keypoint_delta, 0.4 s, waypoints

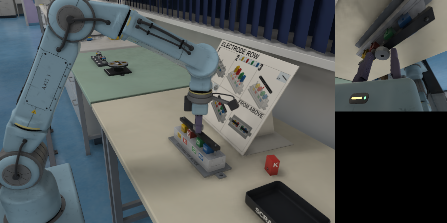R 86 387 711, -1 100 0, -6 0 -100, 42. Base. Camera 484, 0 43 90, 100 1 0

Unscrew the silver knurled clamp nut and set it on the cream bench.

R501502502 B500500500
